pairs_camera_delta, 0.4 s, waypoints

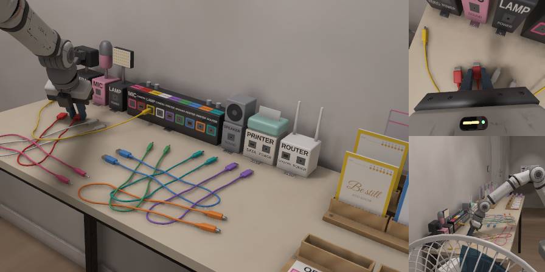R -350 -60 1264, 1 62 79, 98 13 -12, 19. Camera 508, 8 -91 -41

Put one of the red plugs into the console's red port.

position x=+3 y=-34 z=-15 rotation rx=+0.1 ry=-0.3 rz=-0.2 grip=-19
